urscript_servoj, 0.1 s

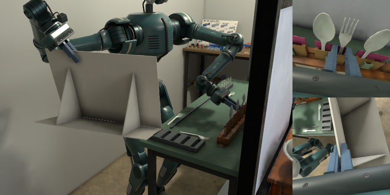R joints 118 108 -76 87 -64 115 -30, 259 -557 392, 37 46 -81, 48 -84 -26, 3. L joints 81 20 -124 107 10 -93 128, 513 114 93, 87 22 -43, 25 -97 1, 16. Torso joints 411. Base. Camera 1196 -1065 623, -70 62 -34, 67 74 -1
servoj([2.0552, 1.8816, -1.3324, 1.5217, -1.1167, 1.9992, -0.5232]) # right
rq_move(248) # right
servoj([1.4123, 0.3470, -2.1697, 1.8737, 0.1808, -1.6154, 2.2380]) # left
rq_move(217) # left
set_torso([0.411])
set_base([0.000, 0.000, 0.0000])

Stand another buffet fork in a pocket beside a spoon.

servoj([2.0572, 1.8846, -1.3326, 1.5210, -1.1120, 1.9965, -0.5251]) # right
rq_move(255) # right
servoj([1.4300, 0.3368, -2.1828, 1.9230, 0.1986, -1.6567, 2.2548]) # left
rq_move(224) # left
set_base([0.000, 0.000, -0.0004])
